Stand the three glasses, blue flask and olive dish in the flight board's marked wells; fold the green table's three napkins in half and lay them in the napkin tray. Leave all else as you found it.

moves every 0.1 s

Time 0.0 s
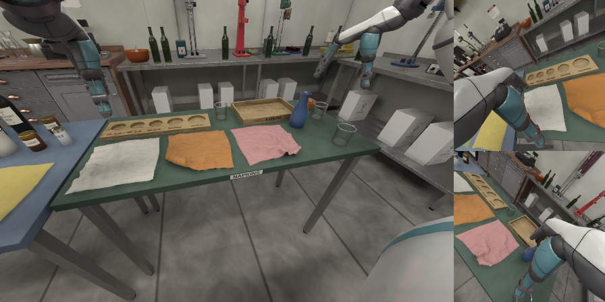C538 R590533387500600500443501582119t521486652i530630654m506630655e659555305 L429532342500600500558500418119t522514652i530370654m506370654e368506238 E465539

hold
R500497500 L500497500e500505503
R500491499e497498504 L500491499e500514508
R501483499e495493505 L501483499e502516512
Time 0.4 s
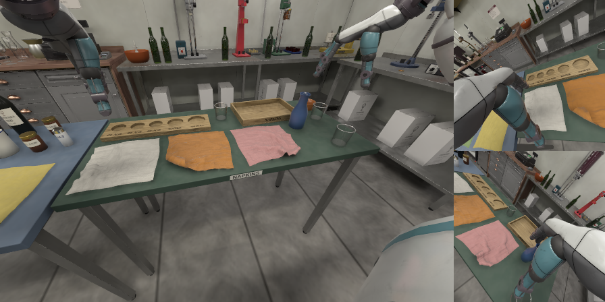C538 R590532387500600500443500582119t521486652i530630654m506630655e658556306 L428531342500600501558501418119t522514652i530370654m506370654e367510240 E465539

R500477500e495486505 L500476500e504511513
R500472500e496480505 L501472500e507505512
R500471499500500500500e497478506 L501471500500500501500e508502511
R501475500e498481504 L500476500e506499509
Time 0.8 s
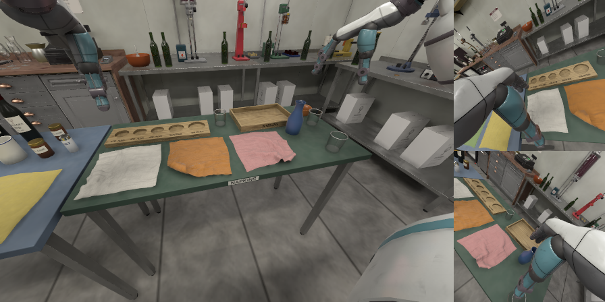C538 R588530389500600500443500582119t521486652i530630654m506630655e655558310 L427529344499600501558501418119t522514652i530370654m506370654e368522247 E465539

R500483500e499485502 L500483500e505497505
R500485501e499487501 L500485500500500500500e504496504
R500484500e499486501 L500484500e504496504
R500483500e498486501 L500484500e505496504
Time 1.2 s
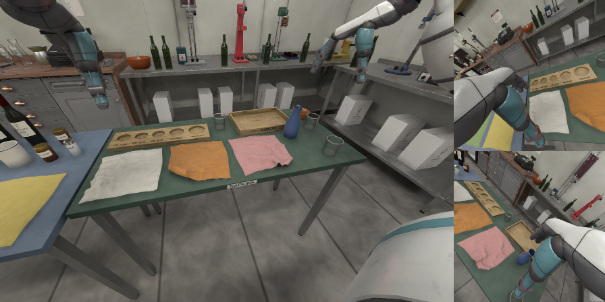C538 R588530391500600500443500582119t521486652i530630654m506630655e653558312 L426529345500600501558501418119t522514652i530370654m506370654e369527250 E465539

R500480500e498483502 L500481501e506495506
R500479500e498482502 L500480501e508496507
R499480500e498483502 L500481501e508499508
R499485501e497487502 L500485500e509503508
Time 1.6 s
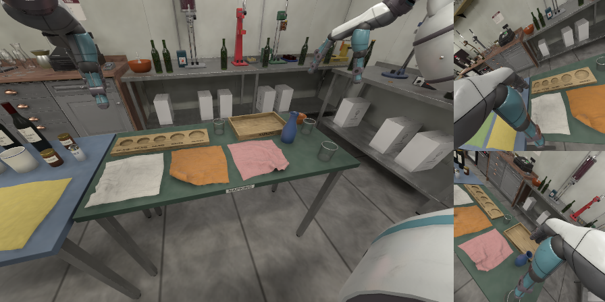C538 R586531392500600500443500582119t521486652i530630654m506630655e651561315 L425530347500600501558501418119t522514652i530370654m506370654e371535255 E465539

R499492501e496494502 L500493501499500500500e509510509
R500498501e497499502 L499499501e507512507
Re498503501
hold
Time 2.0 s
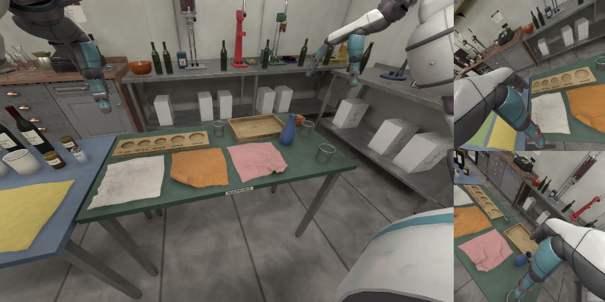C538 R585534393500600500443500582119t521486652i530630654m506630655e649563316 L424533348500600500558500418119t522514652i530370654m506370654e373542258 E465539

hold
hold
B503499496
B512494484
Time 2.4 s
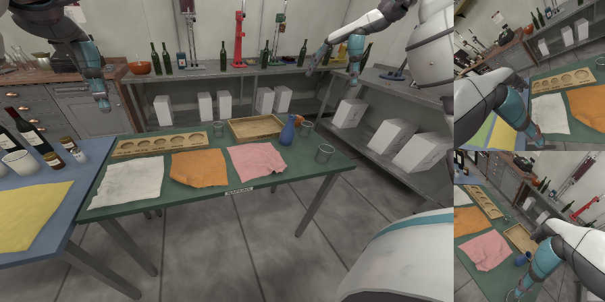C538 R585533394500600500443500582119t521486652i530630654m506630655e649563317 L424533348500600500558501418119t521514652i530370654m506370654e373542257 E465539

B524488467
B536482450
B544477438
R501503505499500500500 B549473431
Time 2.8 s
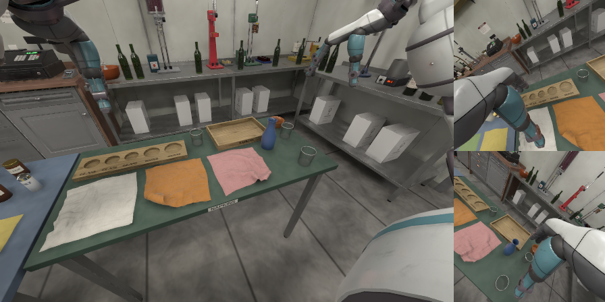C538 R586534393500600500443500582119t521486652i530630654m506630655e647563317 L424533348500600500558500418119t522514652i530370654m506370654e373542251 E465539

B551472429
B548474432
B542478441
B532483454
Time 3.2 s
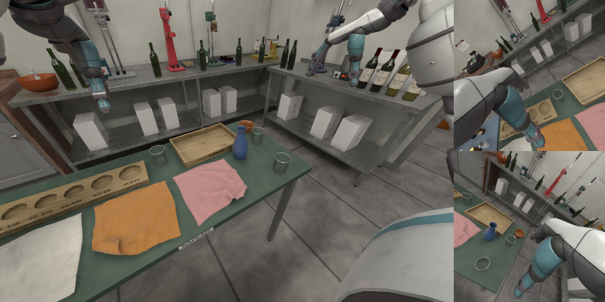C538 R585534393500600499443501582119t521486652i530630654m506630655e649563316 L424533348500600500558500418119t522514652i530370654m506370654e373542257 E465539

R500498497 B521490471
B508496488
hold
hold
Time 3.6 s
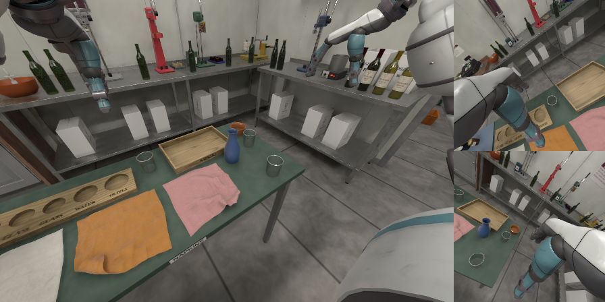C538 R585534393500600499443501582119t521486652i530630654m506630655e649563316 L424533348499600500558500419119t522514652i530370654m506370654e373542257 E465539

hold
hold
hold
hold
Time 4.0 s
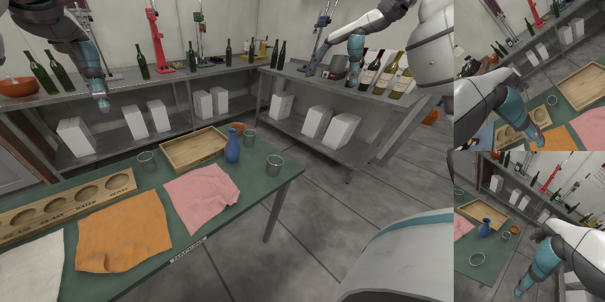C538 R585534393500600499443501582119t521486652i530630654m506630655e649563316 L424533348500600500558500418119t522514652i530370654m506370654e373542257 E465539

hold
hold
E510502
E536507
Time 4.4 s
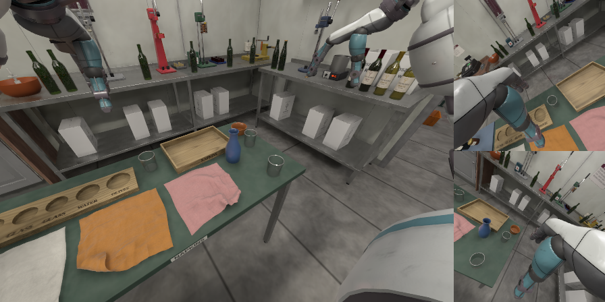C538 R586533393500600500444501583119t521486652i530630654m506630655e650563316 L425533349500600500557500418119t522514652i530370654m506370654e373542259 E466539

E569514
E599520
E612523
E604521
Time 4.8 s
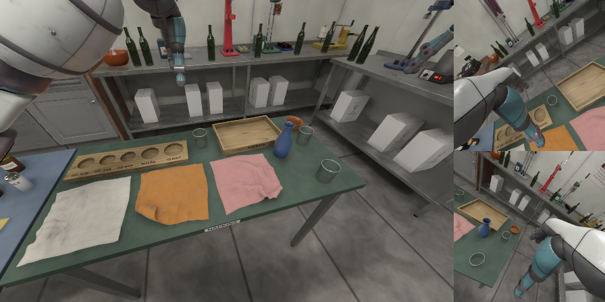C543 R642532349500600499480501598119t521486652i530630654m506630655e671561253 L476531370500600500522500402119t522514652i530370654m506370654e394540307 E488543

E576516
hold
hold
hold
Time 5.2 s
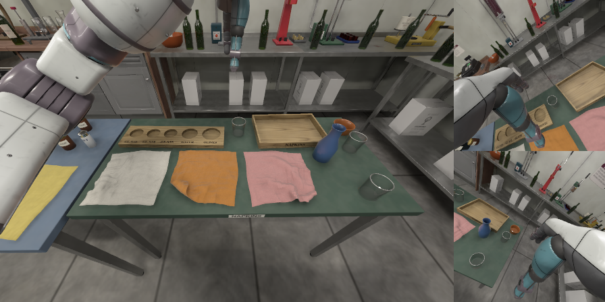C545 R663531320500600499499501600119t521486652i530630654m506630655e672560220 L504531373500600500502500400119t522514652i530370654m506370654e411539327 E500546

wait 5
Ri501500500m501500500
Ri503500500m502500500
Ri503500500m503500500
hold
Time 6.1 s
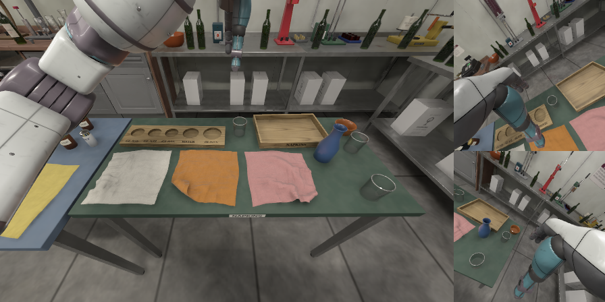C545 R663531319500600499500501600119t521486652i532629654m508630655e672560219 L505531373500600500501500400119t522514652i530370654m506370654e412539328 E500546

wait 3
Ri501500500
hold
Li501500500m501500500
Li503500500m502500500
Li503500500m503500500
hold
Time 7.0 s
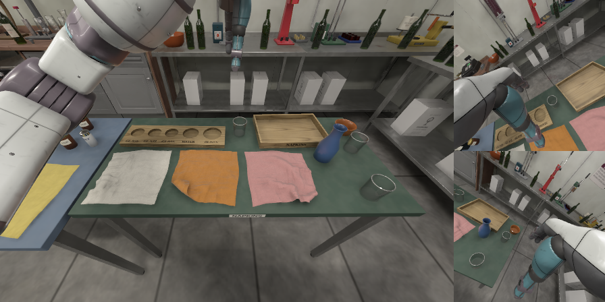C545 R663531319500600499500501600119t521486652i534629654m509630655e672560219 L505531373500600500501500400119t522514652i532371654m508370654e412539328 E500546

hold
Li501500500
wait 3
R500501501
R499501502
R498502504
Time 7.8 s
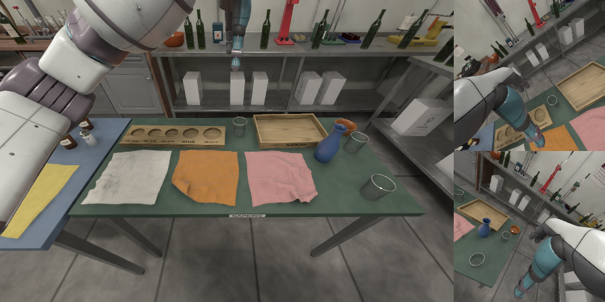C545 R663531319500600499500501600119t521486652i534629654m509630655e672560219 L505531373500600500501500400119t521514652i534371654m509370654e412539328 E500546

R497502505e500500503
R497502507500500501500e500500504
R497503508e499502507
R496503509500500501500e499502507
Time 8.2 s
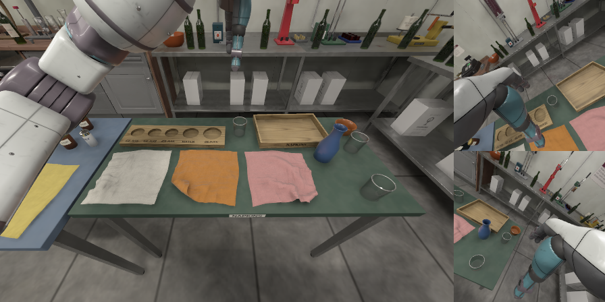C545 R662532321499600499500501600119t521486652i534629654m509630655e672560221 L505530373500600500501500400119t521514652i534371654m509370654e412539328 E500546

R495504510e500500505
R494504512500500501500e500499505 L500501500
R493505513e500499506
R493505514500501501500e499501509
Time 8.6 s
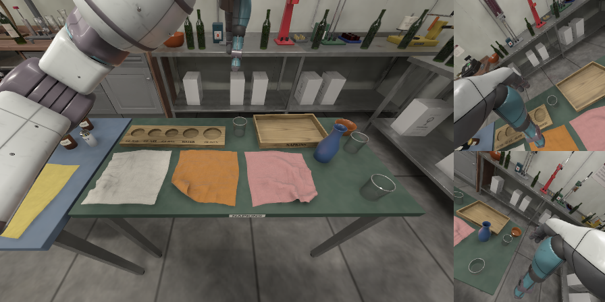C545 R660534326498600499500501600119t521486652i534629654m509630655e672560223 L505531373500600501501501400119t521514652i534371654m509370654e412539328 E500546

R492507515500501501500e499501509
R491505517501500502500e499500509
R491506517e499500510
R490507517500500501500e499500511
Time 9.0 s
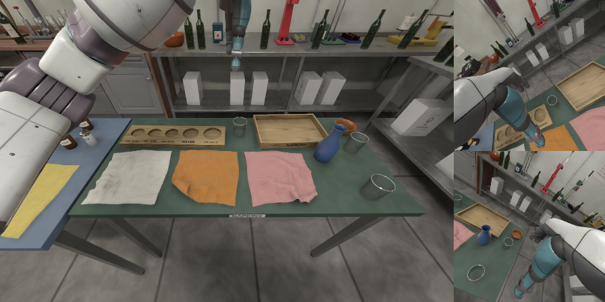C545 R656537333496600499500501600119t521486652i534629654m509630655e672559227 L505531373500600500501500400119t521514652i534371654m509370654e412540328 E500546

R489507518500501501500e499499511
R489507519e499498511
R489507519501501501500e499497510
R488507520e499498510
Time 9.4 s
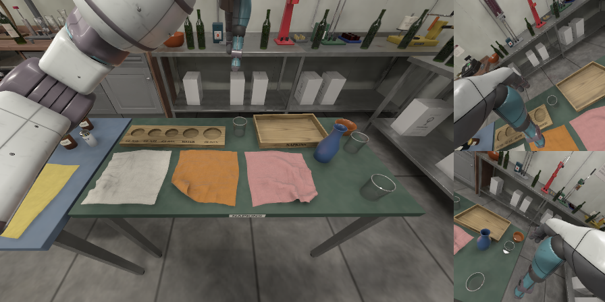C545 R651539340495600499501501600119t521486652i534629654m509630655e672558231 L505531373500600500501500400119t521514652i534371654m509370654e412540328 E500546

R488507519500501501500e499497511
R488508520e499497512
R488508520500501501500e499497511
R487508520e499496510
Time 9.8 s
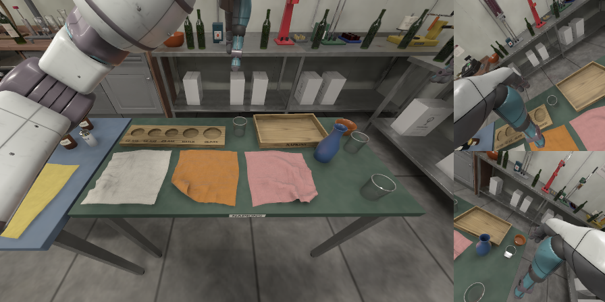C545 R646542348494600498503502600119t521486652i534629654m509630655e671555235 L505530373500600500501500400119t521514652i534371654m509370654e412539328 E500546

R488507519e499495509
R488508518501501500500e499494509
R489508518501502500500e499495509
R489509518500502500500e499494509
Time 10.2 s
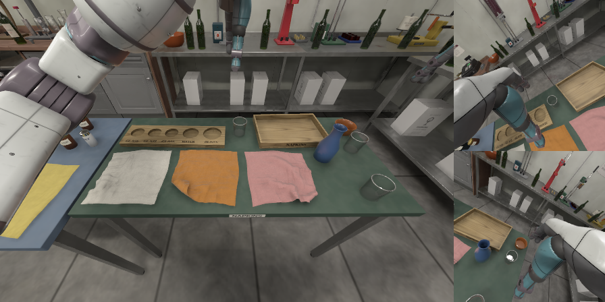C545 R642545355494600498504502600119t521486652i534629654m509630655e671553240 L505531373500600500501500400119t521514652i534371654m509370654e412540328 E500546

R489509518e499492509
R490509517500502500500e500491506
R491509516e500490505
R492508515501502500500e500489505
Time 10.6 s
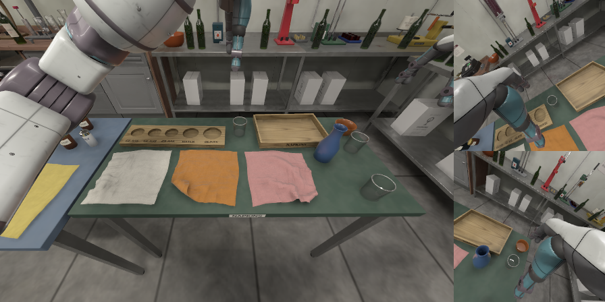C545 R637550363494600498507503600119t521486652i534629654m509630655e670550244 L505531373500600500501500400119t521514652i534371654m509370654e412540328 E500546

R493508514501502500500e500490504
R494509513501502499500e500491504
R494509513501502499500e500489504
R495509512500502499500e500491503
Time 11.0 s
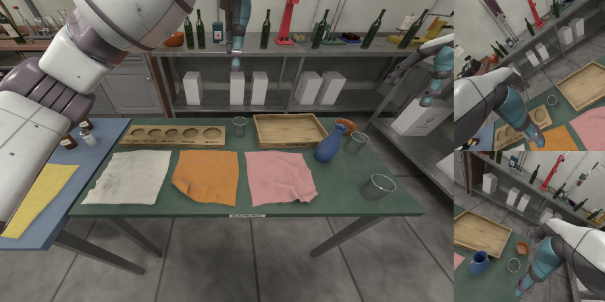C545 R634553369495600498509502600119t521486652i534629654m509630655e670546246 L505531373500600500501500400119t521514652i534371654m509370654e412539328 E500546

R497508511500503500500e500490503
R498509510501503499500e500491502
R498509509e500491502
R498508508501502499500e500490502
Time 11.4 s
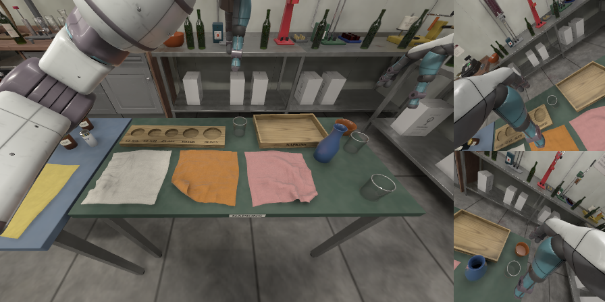C545 R633557373497600499513502599119t521486652i534629654m509630655e670543247 L505531373500600500501500400119t521514652i534371654m509370654e412539328 E500546

R500508508e500491501
R501508507500502499500e500492501
R501508507500503499500e500493501
R502508506e500494501
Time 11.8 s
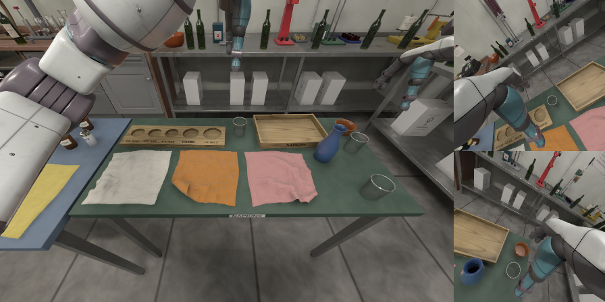C545 R633560376498600499515502599119t521486652i534629654m509630655e670540248 L505531373500600500501501400119t521514652i534371654m509370654e412540328 E500546

R502507505501502499500e501493498
R503507504501502499500e501492498
R503506504500502500500e500495500
R504505503500502500500e500494501
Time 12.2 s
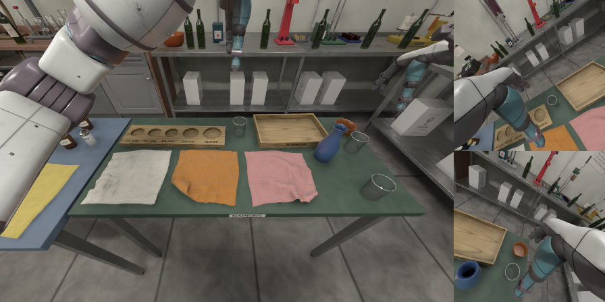C545 R634563378499600499519501598119t521486652i534629654m509630655e670537248 L505531373500600500501500400119t521514652i534371654m509370654e412539328 E500546

R503506503500502499500e500495500
R503506502501502499500e500497500
R502505502e500497500
R503504502500501500500e501496498
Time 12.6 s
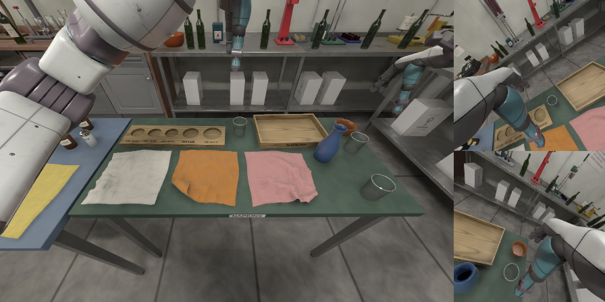C545 R635565379499600500521500598119t521486652i534629654m509630655e670535248 L505531373500600500501500400119t521514652i534371654m509370654e412540328 E500546

R503503502500501500500e500496500
R503503501e500498500
R502503501500501499500e501497498
hold
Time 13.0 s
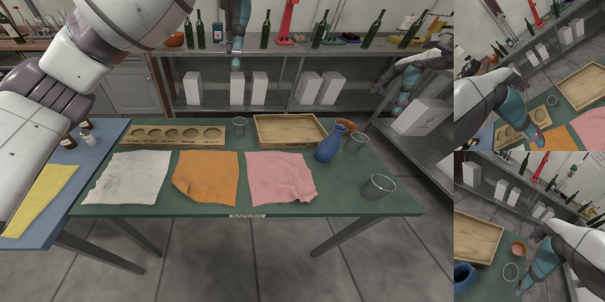C545 R636566380499600500522501597119t521486652i534629654m509630655e670534248 L505531373500600500501500400119t521514652i534371654m509370654e412540328 E500546

R501500500
hold
R500501500
hold
hold
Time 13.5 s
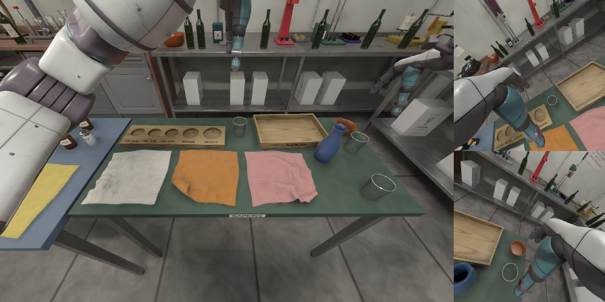C545 R637567380500600500523500597119t521486652i534629654m509630655e670533248 L505531373500600500501500400119t521514652i534371654m509370654e412539328 E500546

hold
L501501501
L504506506500501500500e500499500
L511515515499503500500e500497500
L516525525499505500500e500496500
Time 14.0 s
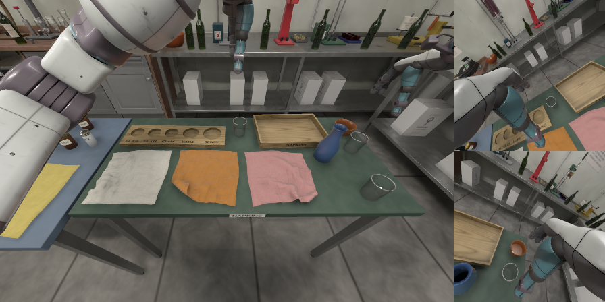C545 R637567380500600500523500597119t521486652i534629654m509630655e670533248 L508534377500600500499500400119t521514652i534371654m509370654e412539328 E500546

R501500501 L520535533499507500500e500495500
L520544540499508500500e497495499
L517548544500507499500e497494499
L511548544501506498500e496495499
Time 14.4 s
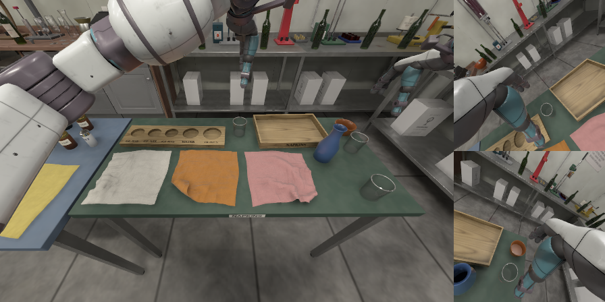C545 R637567380500600500523500597119t521486652i534629654m509630655e670533248 L515552393499600498489498401119t522514652i534371654m509370654e412536328 E500546

L506546541501505498500e496495499
L501539535502504499500e497497499
L499527526502503499500e495498498
L498516514e495500498
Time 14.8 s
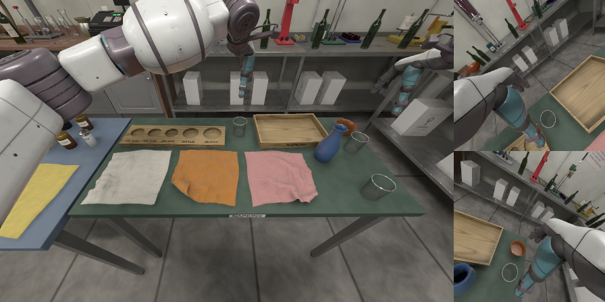C545 R637567380500600500523500597119t521486652i534629654m509630655e670533248 L515566406499600499483499401119t522514652i534371654m509370654e412534327 E500546

L499507505501501499500
L500501501
hold
hold
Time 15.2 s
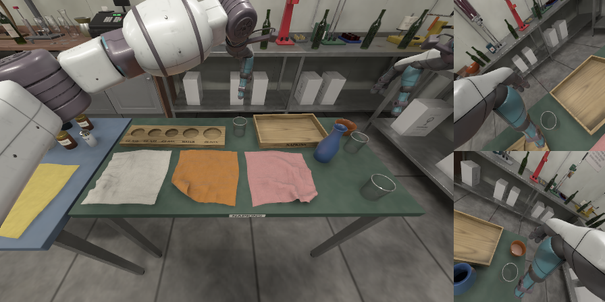C545 R637567380500600500523500597119t521486652i534629654m509630655e670533248 L515567407500600500483500402119t522514652i534371654m509370654e411534327 E500546

R500511500t500502501i500495501m500498500 L500511500t500498501i500505501m500502500
R500523500500501500500t500505501i500492501m500494500 L500523500t500495501i500508501m500506500
R500539500t500508501i500490500m500491500 L500540500t500492501i500510500m500509500e495520498
R499549501t500510501i500490500m500490500 L500548500t500490501i500510500m500510500e494523497
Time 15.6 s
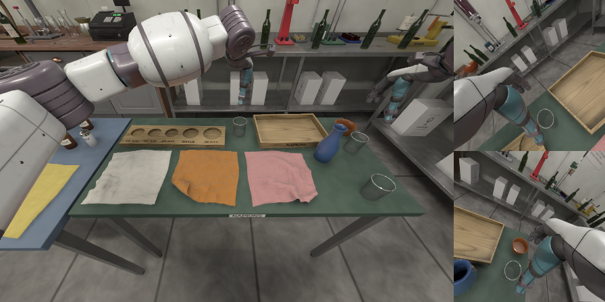C545 R637578380500600500524500597109t521492653i534619655m509623654e670535247 L515578407500600500483500402109t522508653i534381655m509377654e410539327 E500546

R500556500t500511501i500496500m500490500 L500556500500500499500t500489501i500504500m500505500e496529497
R500553500501500501500i500497500m500495500 L500552500i500503500m500505500e497527497
R500543499t500499499i500499500m501500500 L500542500t500501500i500502500m500502500e498522497
R500529500t500501500i500493500m500496500 L500529499t500494501i500509501m500509500e499515498
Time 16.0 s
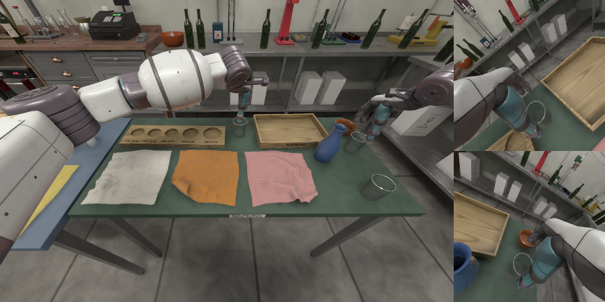C545 R637597380500600500524500597096t522500654i534615655m509617654e671539245 L515597407500600500483500402096t522501655i534386655m509383654e409550326 E500546

R500514500t500496499i500499500m500498500 L500514499t500504499i500501500m500502500
Rt500501499i500501500 Lt500502498i500498500m500501500
hold
Rt500502500 Lt500499499
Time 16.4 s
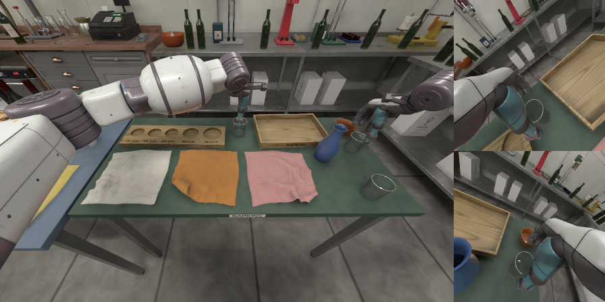C545 R637600380499600500524500597094t522500653i534614655m509614654e671539246 L515600407501600500483500402096t522502653i534386655m509386654e409551326 E500546

Rt500510501i500494501m500494500 L500501501t500498500i500501500m500502500
Rt500501500i499500500m500501500 L499508502i500501500
Ri500501500m500501500 L498515502t500496500i500504500m500505500
Rm500503500 L498521501t500495500i500504500m500505500
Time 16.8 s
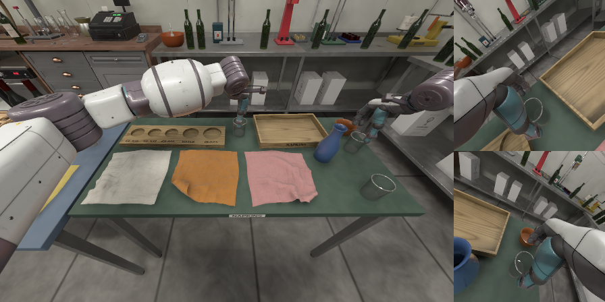C545 R637600380499600500524500597091t521502653i533613655m509614654e671539246 L515604407500600500483500402089t522498653i534388655m509389654e409553325 E500546

L499523501t500495500i500504500m500505500
L500522500t500495500i500504500m500505500e501508499
L500517500t500495500i500504500m500505500
L500509500t500495500i500504500m500505500
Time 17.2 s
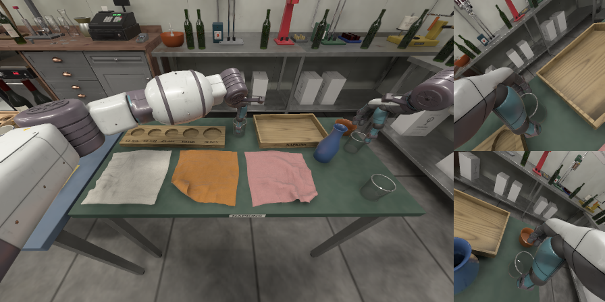C545 R637600380499600500524500597092t521501653i534614655m509614654e671539246 L515612408500600500483500402077t522492653i534393655m509395654e409557325 E500546

L500504500t500495500i500504500m500505500
Lt500496500i500504500m500505500
Lt500496500i500504500m500505500
Lt500496500i500504500m500505500
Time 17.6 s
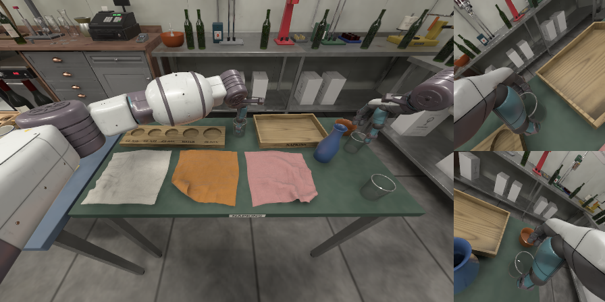C545 R637600380499600500524500597092t521501653i534614655m509614654e671539246 L515612408500600500483500402067t522487653i534398655m509401655e409558325 E500546

Lt499496500i500505500m500505500
Lt499496500i500505500m500505500
Lt500496500i500505500m500505500
Lt500501500i500505500m501500500
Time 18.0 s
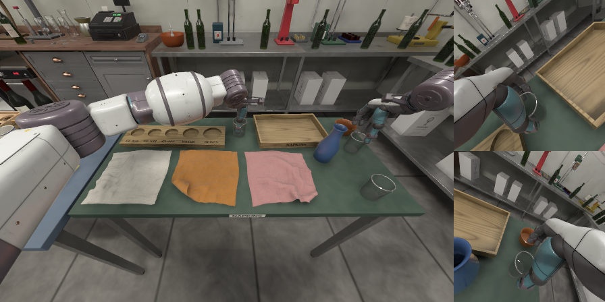C545 R637600380499600500524500597092t521501653i534614655m509614654e671539246 L515612408500600500483500402059t521484653i534403655m509406655e409558325 E500546

Lt500501500i500505500
Li500506500m500499500
Li500506500
Lt501491499i500503499m500504499
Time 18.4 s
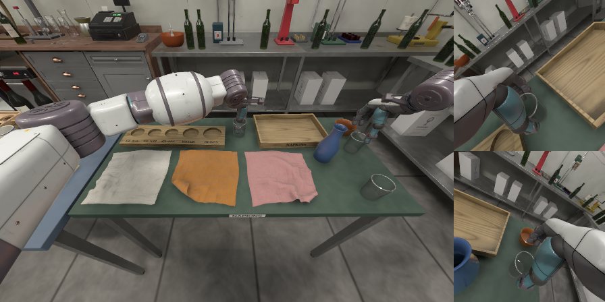C545 R637600380499600500524500597092t521501653i534614655m509614654e671539246 L515612408501600500483500402059t521486653i534409655m509405655e409557325 E500546

Lt501482498i499505498m500508498
Lt502475497i499508498m500510497
Lt501478497i499510498
Lt501478497i499512498m499511497
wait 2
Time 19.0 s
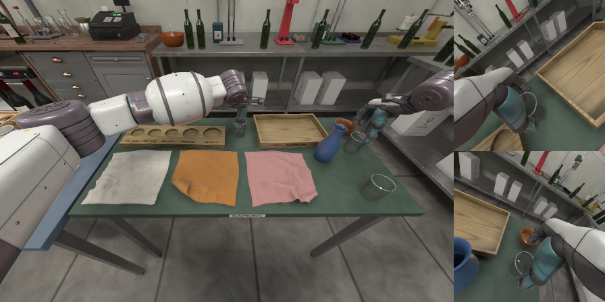C545 R637600380499600500524500597092t521501653i534614655m509614654e671539246 L515612408500600500483500402054t521482653i534408654m509407654e409558325 E500546

L500490500
L498479500
L490467500500499500500
R500500499 L479464499e482481496
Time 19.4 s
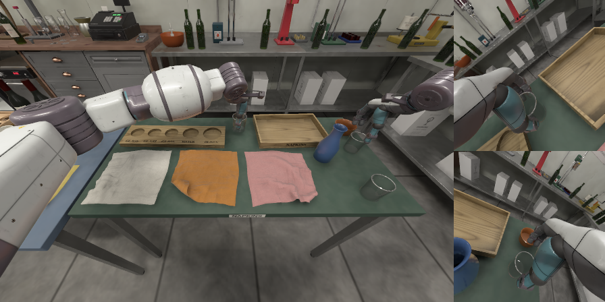C545 R637600380499600500524500597092t521501653i534614655m509614654e670539245 L513605407500600500483500401053t521482653i534409654m508408654e407555325 E500546

L463472499500498500500e471484491
L450486499500497500500e462490485
L443498499500497500500e458498480
L443499499500497500500e460499479
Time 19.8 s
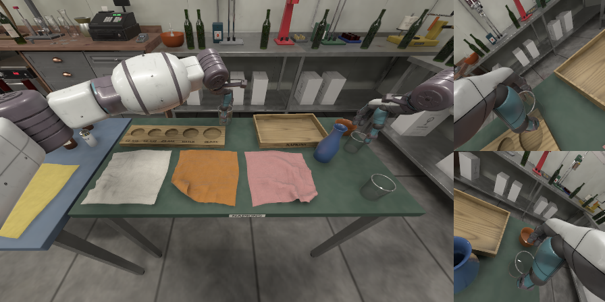C545 R637600380499600500524500597092t521501653i534614655m509614654e671539245 L495597407501600501486501401053t521482653i534409654m508408654e393550319 E500546

L444500498499497500500e462500478
L444500498499497500500e462499476
L443500499500497500500e465498476
L443501498500497501500e465498474
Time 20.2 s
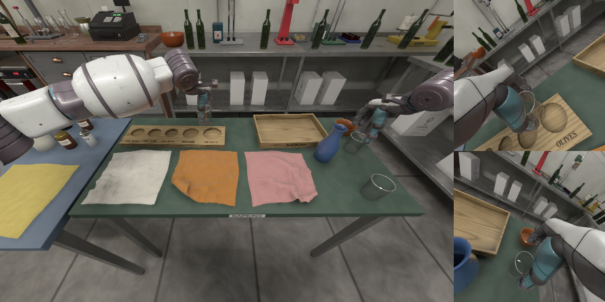C545 R637600380499600500524500597092t521501653i534614655m509614654e671539245 L472597406501600501491501400053t521482653i534409654m508408654e377550309 E500546

L444501498500497501500e467497474
L444500499499497500500e469496474
L444499499499496500500e471498473
L443499498e472498472
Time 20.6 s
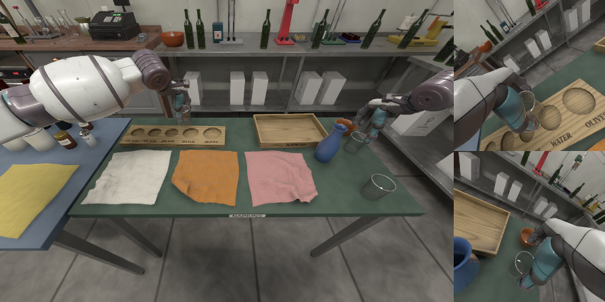C545 R637600380499600500524500597092t521501653i534614655m509614654e671539245 L449597405500600500495500400053t521482653i534409654m508408654e365549298 E500546

L444500498500497500500e474496473
L443500499500496500500e475497472
L444499499500496500500e478496474
L444499499500497501500e479497473
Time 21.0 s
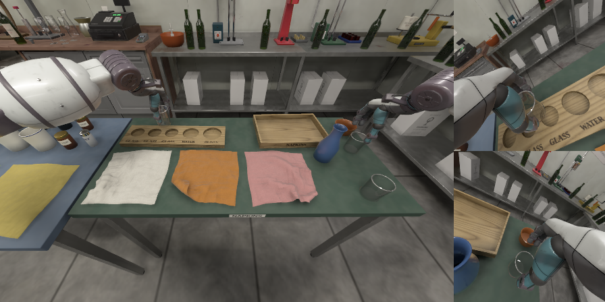C545 R637600380499600500524500597092t521501653i534614655m509614654e671539245 L426597404500600500500500400053t521482653i534409654m508408654e355547287 E500546

L444501498500497501500e480497473
L444501498500497500500e483497476
L447504498500497500500e485497478
L453508499500497500500
